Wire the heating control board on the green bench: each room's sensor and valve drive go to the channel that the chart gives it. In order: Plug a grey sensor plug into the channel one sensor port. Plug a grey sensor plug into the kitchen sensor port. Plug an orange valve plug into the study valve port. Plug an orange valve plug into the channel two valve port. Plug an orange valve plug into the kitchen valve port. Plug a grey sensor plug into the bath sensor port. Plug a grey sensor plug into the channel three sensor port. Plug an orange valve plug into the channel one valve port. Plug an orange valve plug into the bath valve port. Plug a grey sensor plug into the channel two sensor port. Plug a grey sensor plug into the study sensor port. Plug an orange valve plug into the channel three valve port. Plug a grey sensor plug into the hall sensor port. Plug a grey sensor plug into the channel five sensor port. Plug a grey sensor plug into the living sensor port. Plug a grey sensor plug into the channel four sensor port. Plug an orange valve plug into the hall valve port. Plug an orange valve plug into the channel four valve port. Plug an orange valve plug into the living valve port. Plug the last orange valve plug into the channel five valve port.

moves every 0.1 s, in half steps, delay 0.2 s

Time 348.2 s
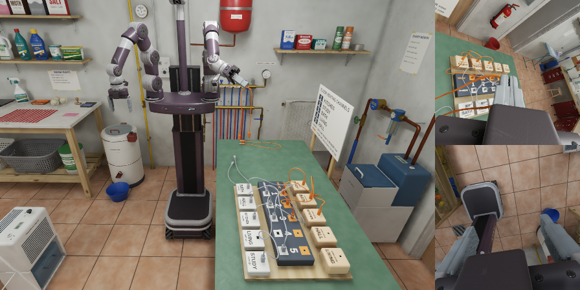C529 R361631581500600500400500499094e386526624 L535580537568535436464439429001e489524633

hold
hold
hold
hold
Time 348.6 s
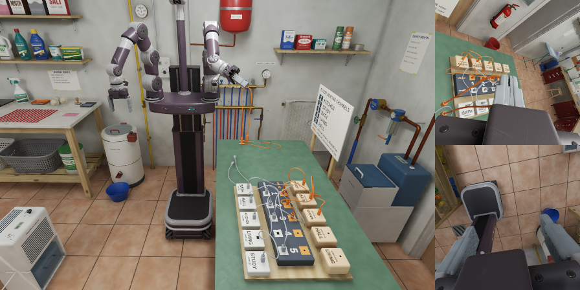C529 R361631581500600500400500499094e386526624 L535580537568535436464439429001e489524633

hold
hold
hold
hold
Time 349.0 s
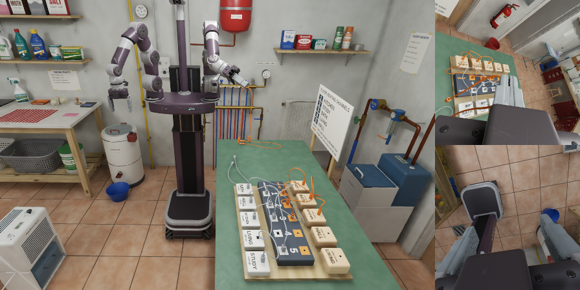C529 R361631581500600500400500499094e386526624 L535580537568535436464439429001e489524633

hold
hold
hold
hold
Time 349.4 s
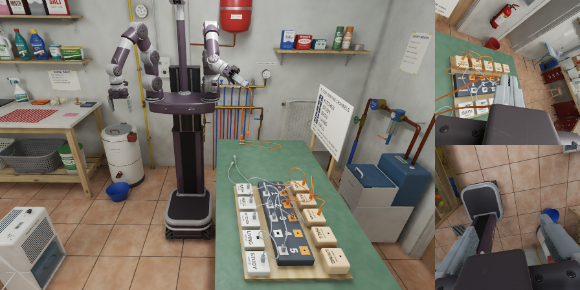C529 R361631581500600500400500499094e386526624 L535580537568535436464439429001e489524633

hold
hold
hold
hold
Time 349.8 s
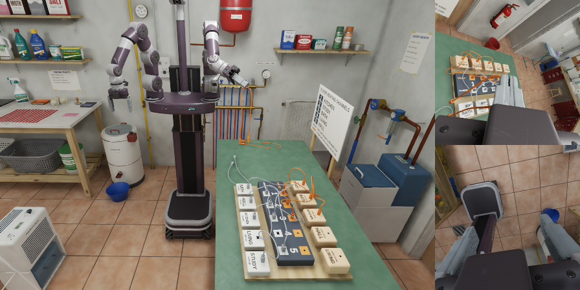C529 R361631581500600500400500499094e386526624 L535580537568535436464439429001e489524633

hold
hold
hold
hold
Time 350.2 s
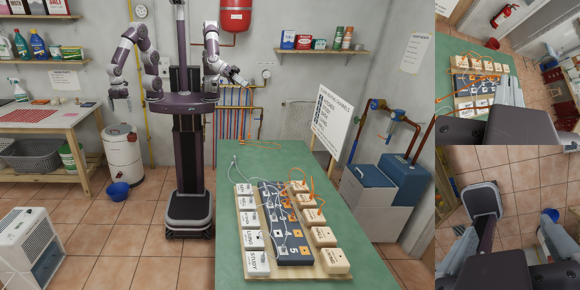C529 R361631581500600500400500499094e386526624 L535580537568535436464439429001e489524633

hold
hold
hold
hold
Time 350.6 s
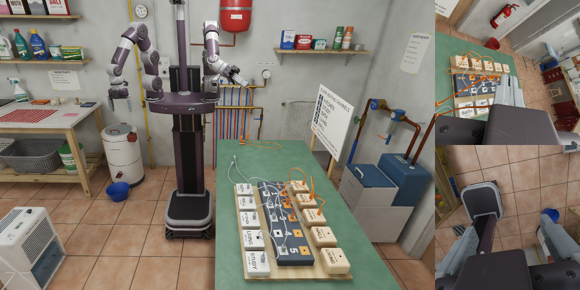C529 R361631581500600500400500499094e386526624 L535580537568535436464439429001e489524633

hold
hold
hold
hold
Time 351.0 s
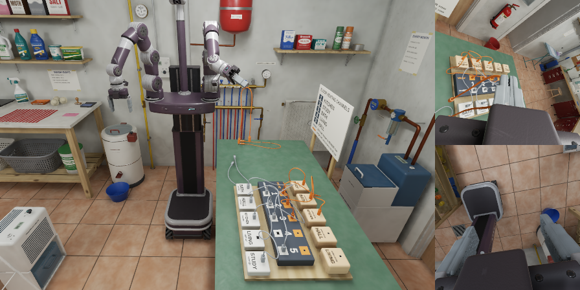C529 R361631581500600500400500499094e386526624 L535580537568535436464439429001e489524633

hold
hold
hold
hold
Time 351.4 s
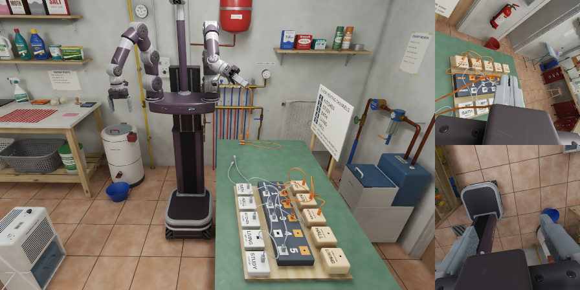C529 R361631581500600500400500499094e386526624 L535580537568535436464439429001e489524633

hold
hold
hold
hold
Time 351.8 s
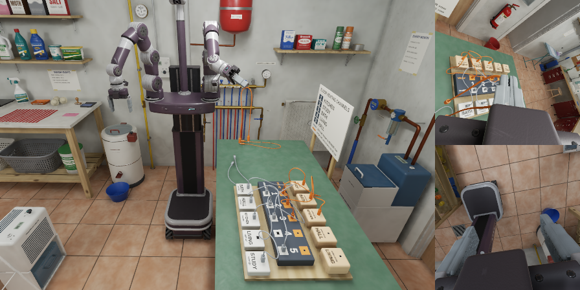C529 R361631581500600500400500499094e386526624 L535580537568535436464439429001e489524633

hold
hold
hold
hold
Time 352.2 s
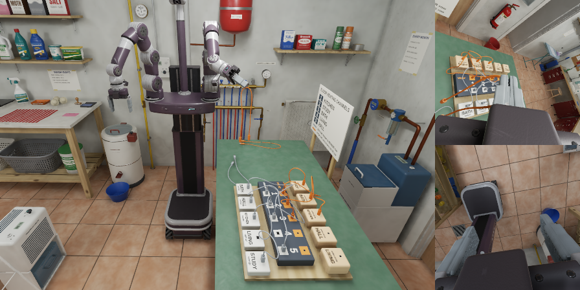C529 R361631581500600500400500499094e386526624 L535580537568535436464439429001e489524633

hold
hold
hold
hold
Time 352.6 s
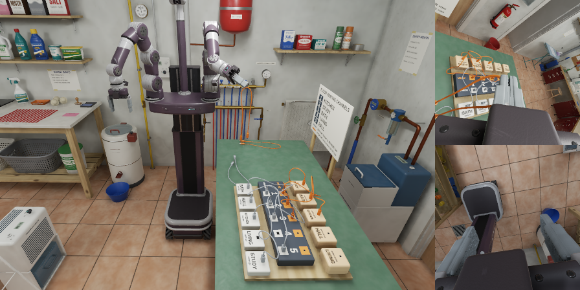C529 R361631581500600500400500499094e386526624 L535580537568535436464439429001e489524633

hold
hold
hold
hold
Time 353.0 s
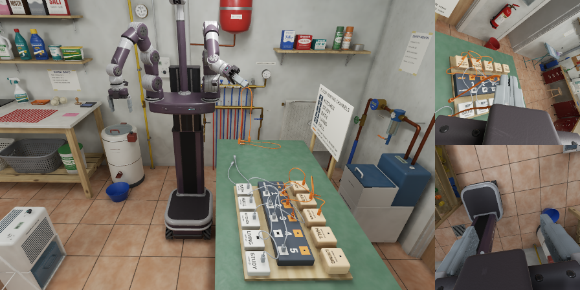C529 R361631581500600500400500499094e386526624 L535580537568535436464439429001e489524633

hold
hold
hold
hold
